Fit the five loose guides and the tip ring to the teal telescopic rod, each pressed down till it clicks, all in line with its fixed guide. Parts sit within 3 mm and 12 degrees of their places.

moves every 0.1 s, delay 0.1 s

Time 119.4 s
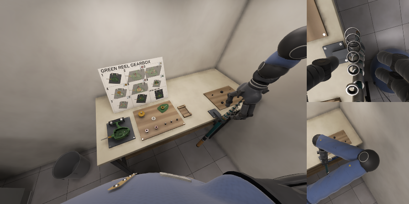C549 R616620335500600500504500400062t500457677i515541678m485542678e676478263

R499514498
R500518498
R500519498
hold
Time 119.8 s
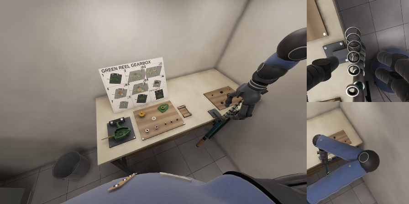C549 R617620336500600501504501400062t500457677i515541678m485542678e678480264

hold
R500507498
R500497498
R499490498
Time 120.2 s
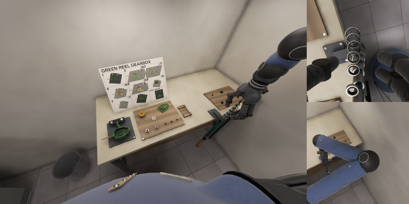C549 R616620336500600501504501400062t500457677i515541678m485542678e677479264

R499485498
R498479498
R498475498
R498472499
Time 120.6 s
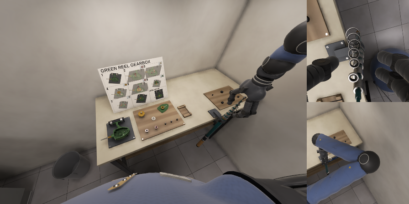C549 R616613335500600501504501400062t500457677i515541678m485542678e675476260

R498472499
R499470499
R499469500
R499468500e491486485
